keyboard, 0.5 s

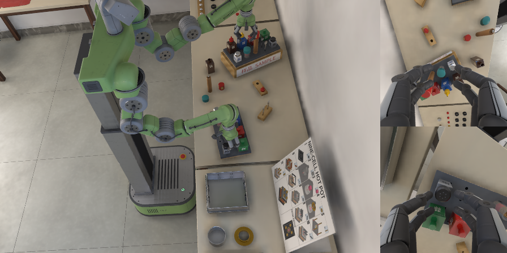R 25 1527 949, 0 100 0, -51 0 86, 40, tips 18 -28 147, 18 28 146, -18 28 146, -18 -27 146. L 151 1301 1465, 0 100 0, -100 0 9, 42, tips 18 29 147, 18 -29 147, -18 -29 147, -18 29 147. Base. Camera 1612, -9 82 57, 99 11 0

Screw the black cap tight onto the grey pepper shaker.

R> a15 w8 q58 x1
